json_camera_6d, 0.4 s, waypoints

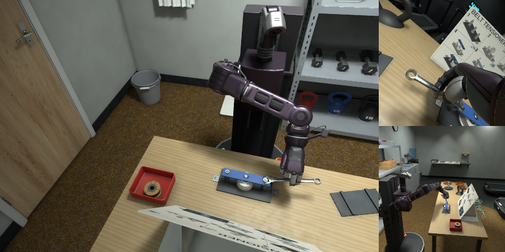R 326 168 778, 12 75 65, -33 65 -69, 8, tips 12 26 105, 20 46 105, 6 48 104, -9 36 47, -18 35 42. Base. Camera 771, -8 -70 -71
{"arm": {"position": [0.326, 0.168, 0.778], "rotation": [0.937, 0.127, -0.325, -0.327, 0.647, -0.689], "gripper": 0.008, "thumb": [0.012, 0.026, 0.105], "index": [0.020, 0.046, 0.105], "middle": [0.006, 0.048, 0.104], "ring": [-0.009, 0.036, 0.047], "little": [-0.018, 0.035, 0.042]}, "base": [0.000, 0.000, 0.000]}

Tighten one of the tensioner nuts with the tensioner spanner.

{"arm": {"position": [0.324, 0.175, 0.771], "rotation": [0.900, 0.194, -0.390, -0.420, 0.625, -0.658], "gripper": 0.000, "thumb": [0.018, 0.049, 0.096], "index": [0.018, 0.043, 0.103], "middle": [0.004, 0.041, 0.100], "ring": [-0.009, 0.036, 0.047], "little": [-0.018, 0.034, 0.043]}, "base": [0.000, 0.000, -0.001]}
